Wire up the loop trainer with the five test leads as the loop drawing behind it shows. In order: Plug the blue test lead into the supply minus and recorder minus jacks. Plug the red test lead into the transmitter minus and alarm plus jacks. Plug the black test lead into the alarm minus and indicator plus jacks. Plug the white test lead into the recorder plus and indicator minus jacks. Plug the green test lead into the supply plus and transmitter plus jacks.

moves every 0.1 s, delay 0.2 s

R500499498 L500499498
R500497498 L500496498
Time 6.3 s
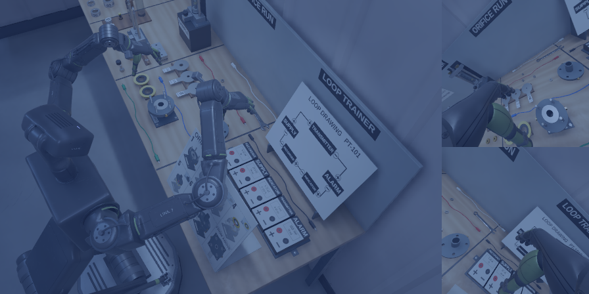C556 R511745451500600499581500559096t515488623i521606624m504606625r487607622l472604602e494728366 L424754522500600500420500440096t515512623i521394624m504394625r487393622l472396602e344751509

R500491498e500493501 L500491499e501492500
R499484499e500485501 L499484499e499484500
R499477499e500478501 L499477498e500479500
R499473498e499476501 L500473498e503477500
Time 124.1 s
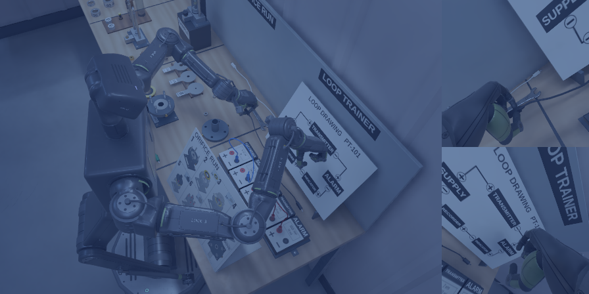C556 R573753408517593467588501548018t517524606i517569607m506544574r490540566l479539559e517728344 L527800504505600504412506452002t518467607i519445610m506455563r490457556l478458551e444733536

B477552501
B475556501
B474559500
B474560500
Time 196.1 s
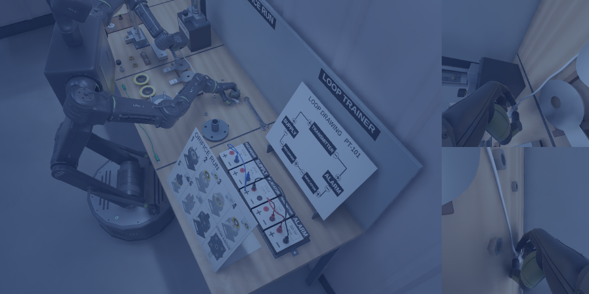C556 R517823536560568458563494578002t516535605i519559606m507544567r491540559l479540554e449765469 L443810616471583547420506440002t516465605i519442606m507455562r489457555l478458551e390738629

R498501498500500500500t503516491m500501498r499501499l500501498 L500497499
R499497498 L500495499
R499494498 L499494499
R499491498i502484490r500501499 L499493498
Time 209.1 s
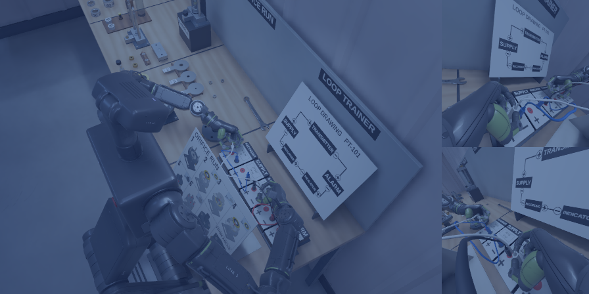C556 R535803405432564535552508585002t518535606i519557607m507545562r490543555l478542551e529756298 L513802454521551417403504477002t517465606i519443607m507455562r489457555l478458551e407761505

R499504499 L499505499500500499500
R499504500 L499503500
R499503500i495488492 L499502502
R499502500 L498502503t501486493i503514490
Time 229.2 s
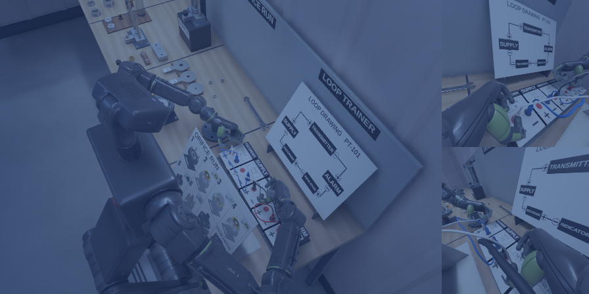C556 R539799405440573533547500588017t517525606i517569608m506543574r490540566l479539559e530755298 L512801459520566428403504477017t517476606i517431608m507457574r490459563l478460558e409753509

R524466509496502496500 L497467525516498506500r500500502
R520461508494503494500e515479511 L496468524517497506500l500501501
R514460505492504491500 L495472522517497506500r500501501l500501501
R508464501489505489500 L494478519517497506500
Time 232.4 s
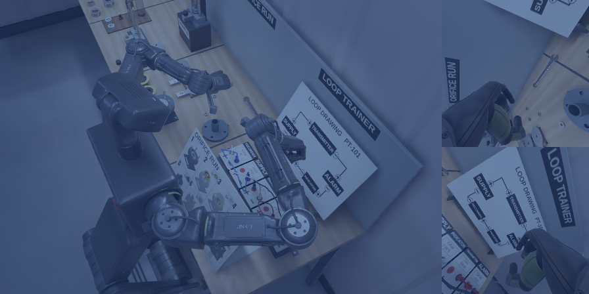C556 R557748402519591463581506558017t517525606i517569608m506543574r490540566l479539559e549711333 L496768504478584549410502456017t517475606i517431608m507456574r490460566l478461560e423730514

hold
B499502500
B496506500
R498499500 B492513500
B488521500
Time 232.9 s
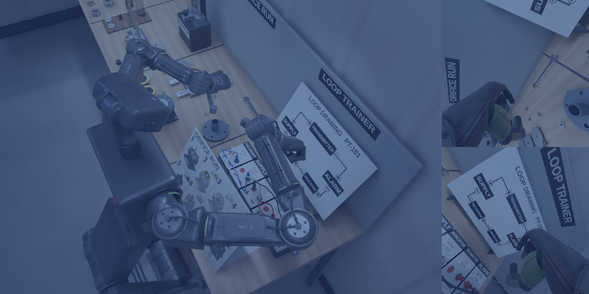C556 R556748402519591463581506558017t517525606i517569608m506543574r490540566l479539559e548711332 L496768504478584549410502456017t517475606i517431608m507456574r490460566l478461560e423730514

B484528500
B480534500
B477540500
B474545499
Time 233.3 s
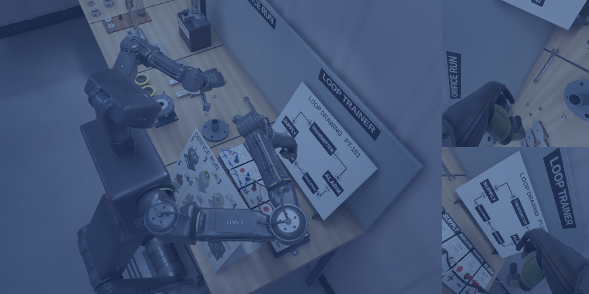C556 R548748406519591463581506558017t517525606i517569608m506543574r490540566l479539559e540711337 L488767508478584549410502456017t517475606i517431608m507456574r490460566l478461560e414730519

L499499500 B471549499
B469553500
B467556500
B465559499
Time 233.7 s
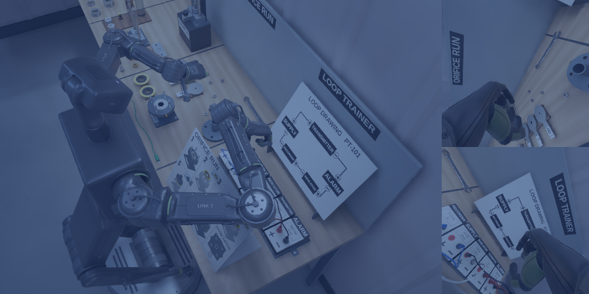C556 R529748418519591463582506557017t517525606i517569608m506543574r490540566l479539559e521711348 L469768520478584549410502456017t517475606i517431608m507456574r490460566l478461560e395730530

B464560499
B464561500
B464561500
B465561500
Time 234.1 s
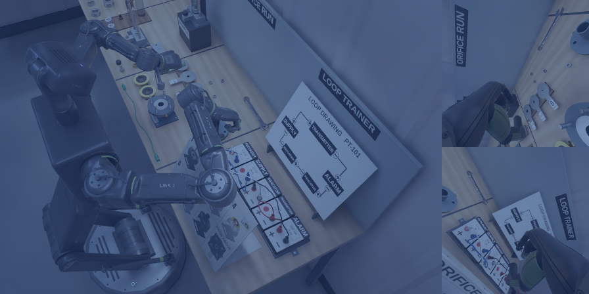C556 R503748432519591463582506557017t517525606i517569608m506543574r490540566l479539559e496711363 L443767534478584549410502456017t517475606i517431608m507456574r490460566l478461560e370730545

B466559500
B467556500
B469552499
B472549499
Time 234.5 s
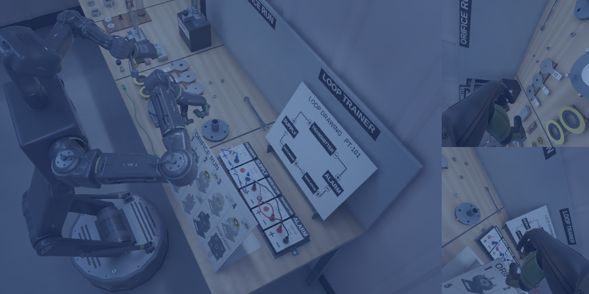C556 R477748448519591462582506557017t517525606i517569608m506543574r490540566l479539559e469711378 L417768550478585549410502456017t517475606i517431608m507456574r490460566l478461560e344730561

B474544500
B477539500
B481533500
B485526499
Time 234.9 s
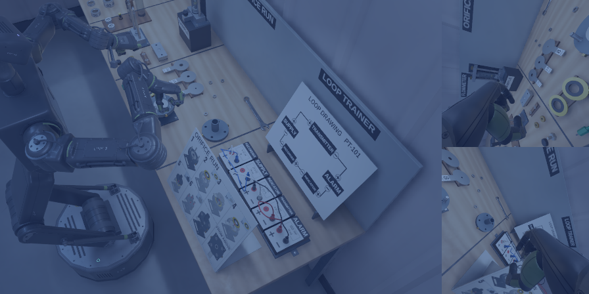C556 R455748461519591462582506557017t517525606i517569608m506543574r490540566l479539559e448711391 L395768563479585549410502457017t517475606i517431608m507456574r490460566l478461560e323730573

B489519500
B492513500
hold
hold
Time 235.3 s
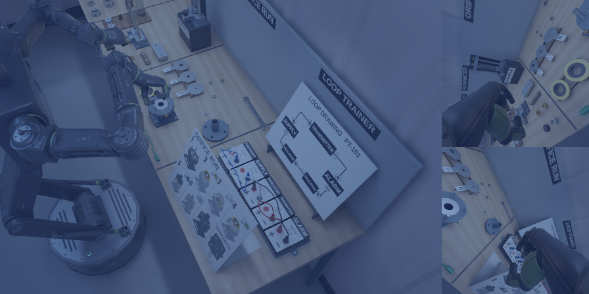C556 R443748468519591462582506557017t517525606i517569608m506543574r490540566l479539559e436711397 L383768570479585549410502457017t517475606i517431608m507456574r490460566l478461560e311730580

hold
hold
hold
hold
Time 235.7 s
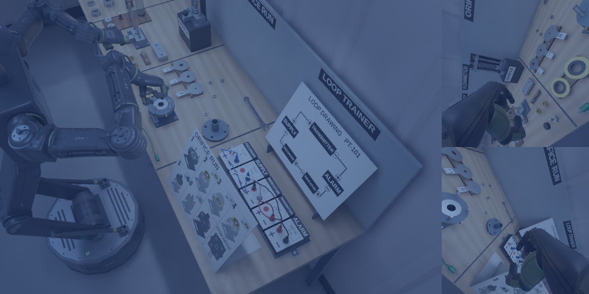C556 R443748468519591462582506557017t517525606i517569608m506543574r490540566l479539559e434711398 L383768570479584549410502457017t517475606i517431608m507456574r490460566l478461560e310730581

hold
hold
hold
R499504497499500499500 L499504498501500500500
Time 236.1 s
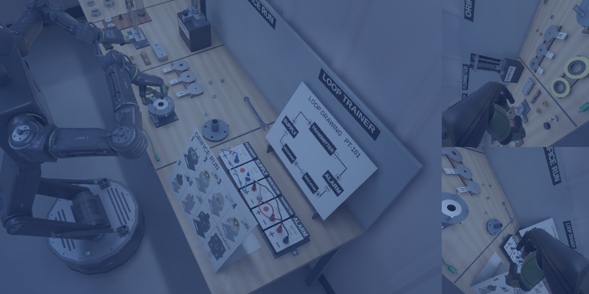C556 R442748468519591462582506557017t517525606i517569608m506543574r490540566l479539559e434711399 L382768570479585549410502457017t517475606i517431608m507456574r490460566l478461560e309730581

R497510495498501498500e500498499 L498510496503500501500
R495521492497502496500e499493499 L496520494505500502500
R495530488496502495500e498491500 L494530493507499502500
R494539485494503494500e499493506 L493538492509499503500
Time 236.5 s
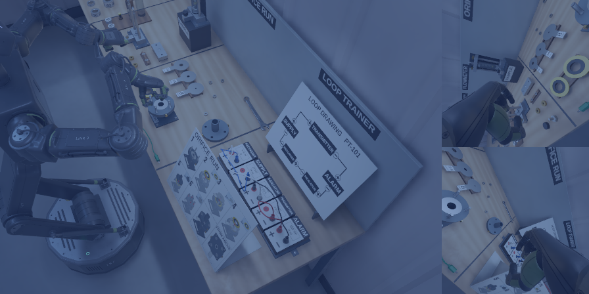C556 R442750467520590461582506557017t517525606i517569608m506543574r490540566l479539559e434711399 L382770570478583551410503457017t517475606i517431608m507456574r490460566l478461560e310731581

R493544484493504493500e500495514 L493542490510499504500
R493546483493504492500e502504518 L494540491510499503500
R493546483493503492500e503515521 L494535492508499503500
R492546483493503492500 L495524494506500502500
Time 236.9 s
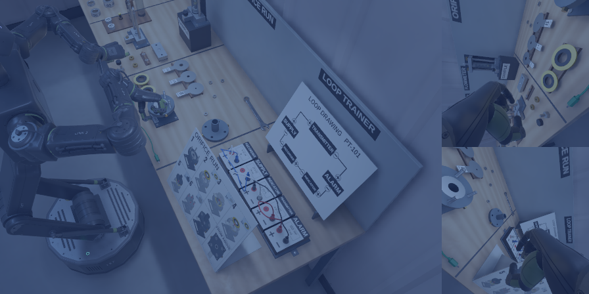C556 R440766461526584453585503553017t517525606i517569608m506543574r490540566l479539559e434707401 L379785567473575560410504456017t517475606i517431608m507456574r490460566l478461560e315739579

R492545483493504492500 L497514496504500501500
R493541484493504493500 L498505498
R494535487494503494500 L499501498
R495525490496502496500e499518513
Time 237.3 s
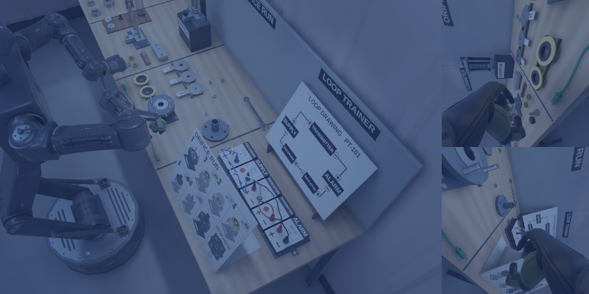C556 R437786454533575443588498548017t517525606i517569608m506543574r490540566l479539559e435717410 L378797565471568567411505456017t517475606i517431608m507456574r490460566l478461560e320746576

R497515494498501498500
R499506497499500499500
hold
hold
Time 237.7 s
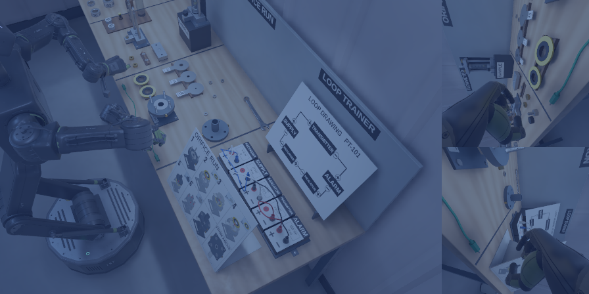C556 R435798449536569437589495546017t517525606i517569608m506543574r490540566l479539559e435726416 L377797565471568567411505456017t517475606i517431608m507456574r490460566l478461560e320747576

hold
hold
R498504501 L500504498
R497511503 L502511495
R496521507 L504521491
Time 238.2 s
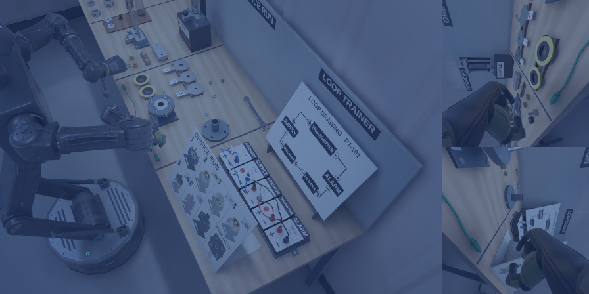C556 R435798449536568437589495546017t517525606i517569608m506543574r490540566l479539559e435726416 L377797565471568567411505456017t517475606i517431608m507456574r490460566l478461560e320747576

R495529510 L505529489
R495535510e493525519 L505535489e512517490
R495535508e492524518 L504536490
R496530505 L503530492
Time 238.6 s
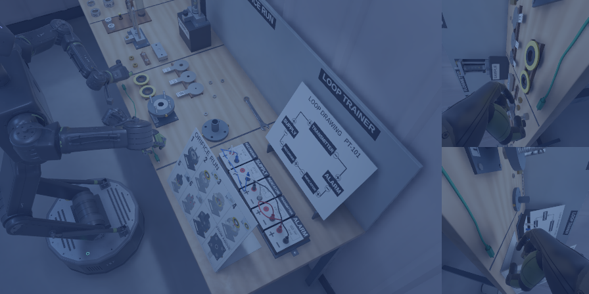C556 R434809453536568437589495546017t517525606i517569608m506543574r490540566l479539559e434733420 L380808562470568567411505456017t517475606i517431608m507456574r490460566l478461560e323752573

R497523502 L501523495
R499516501 L499515497
R500510500 L499510498
R499506499 L500506499
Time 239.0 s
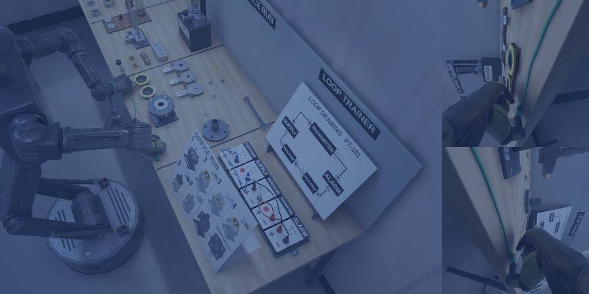C556 R432821455536568437589495546017t517525606i517569608m506543574r490540566l479539559e431742426 L381820559470568567411505456017t517475606i517431608m507456574r490460566l478461560e327759569

R500504499 L500504500
R500504499500500500500t503499501
Lt502501501
Rt504499502 Lt503501502
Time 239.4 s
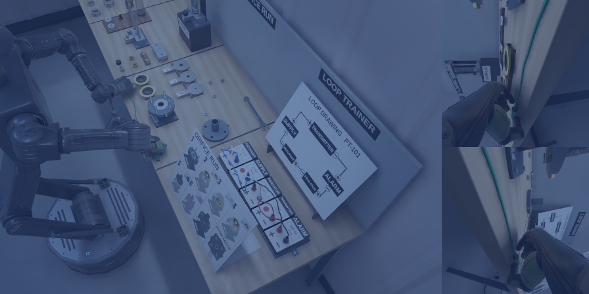C556 R432823455537568437589495546016t515525605i517569607m506543574r490540566l479539559e430744426 L381822559471568567410505456016t515475605i517431608m507456574r490460566l478461560e327760568

hold
Rt504503501i501495500 Lt503496501i500505500
Rt503504501 L499504500
L499505500i501505500
R500505498i501495500 Li501505500
hold
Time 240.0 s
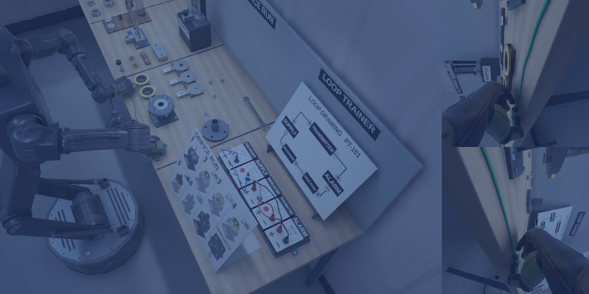C556 R432823456537568437589494546014t515527606i517568608m506543574r490540566l479539559e430744426 L381822559471568567411506456014t515473606i517433608m507456574r490460566l478461560e327760568

Ri501495500 Lt503497500i501505500
Rt503498501 Lt502502501
Ri501495500 Li501505500
Ri501495500 Li501505500
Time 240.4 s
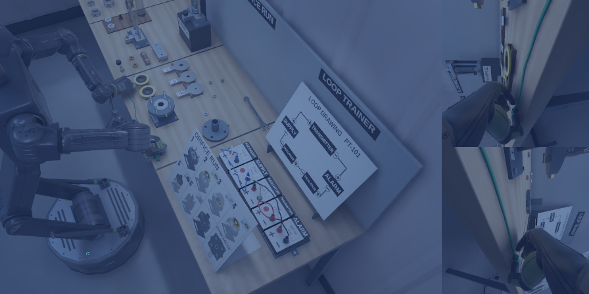C556 R433823456537568437589494546012t515528606i517566608m506543574r490540566l479539559e430744426 L381822559471568567411506456011t515471606i517435608m507456574r490460566l478461560e327761568

Rt503503500i501497499 Lt503497499i501504498
Rt503511497i502490496m500500497r500500497l500500498 L496506499t503489497i502510495m500500498r500499498l501499498
Rt504517494i503484492 Lt504483493i503516491m500500497r500500497
Rt504517493i503483492m500500497r500500497l501500497 Lt504483493i503516492m500500497r500500497l501500497
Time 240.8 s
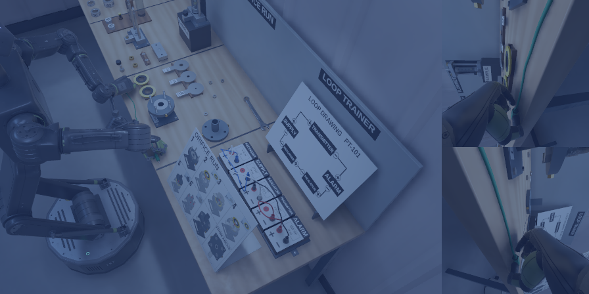C556 R433823456537568437589494546012t515528606i517565607m506543574r490540566l479539559e430744426 L382822559471568567411506455010t515472605i518437607m507456574r490460566l478461560e327760568

Rm500500497r500500497 Lt504485494i503514494m500500497r500500497l501500497
Rm500500497r500500497l501501498 Lm500500497r500500497
Rt504514494i503485493m500500497r500500497l500500498 Lm500500497r500500497l500500498
Rt504514493i503484493m500500497r500500497l500500498 Lt504485492m500500497r500500497l500500498
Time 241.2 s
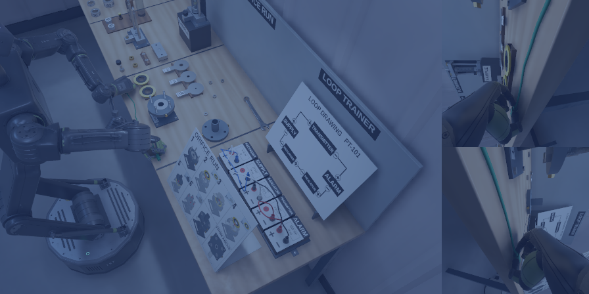C556 R433823456537568437589494546003t515534604i518561606m506543570r490540562l479540556e430744426 L381822559471568567411506456004t515467605i518440606m507456570r490460562l479461556e327761568

hold
Rm500500497r500501497l500501498 Li503515492m500500497r500499497l500499498
R498504498
R499501498i503484492m500500497l500501498 L498502500t504486492m500500497l500499498
R499498498500500500500 L499498500
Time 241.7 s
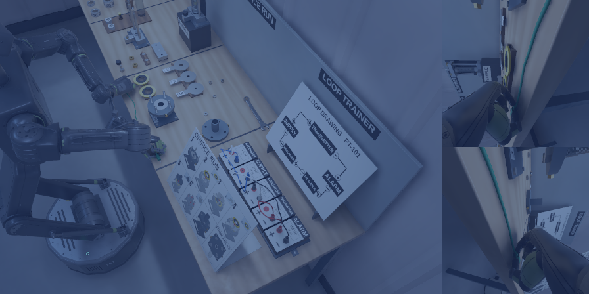C556 R433823456537568437589494546003t516535605i518561606m506544566r490540559l479540553e430744426 L381822559471568567411506456003t515466605i518440606m507456566r490460558l479460553e327761568

R499495499t503516491i503483491m500501498r500501499l500501499 L499496500500500500500m500499498r500499499l500499499
R499493499 L499493500
R499491499t502515491i503486492m500501499l500501499 L499491499t502487492i502513493r499499499l500499499
R499489499501500500500t501511494i501490495m500501499r499501499 L500489498499500500500t500491494i501508496r499499499
